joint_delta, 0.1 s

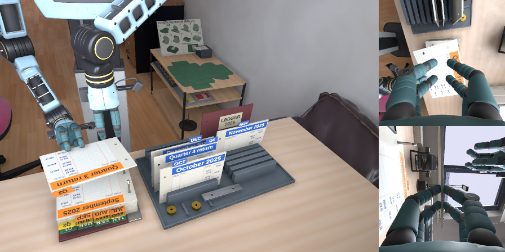R joints -11 8 -30 78 22 36 -23, 474 -62 914, 94 31 13, -14 3 99, 0, tips 19 -7 130, 19 7 131, -19 6 131, -19 -7 131. L joints 101 5 -125 67 -65 66 56, 532 41 1011, -2 4 -100, 100 5 -2, 16, tips 18 16 131, 19 -16 131, -19 -16 131, -19 16 131. Torso joints 831. Base. Camera 1111 73 1438, -77 23 -59, 25 97 6

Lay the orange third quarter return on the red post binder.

R476406562431504548398500t500524486i500466473m500463470r500535473 L401403483383462487569499t500499499i500500500m500500500r500500500 B500500500
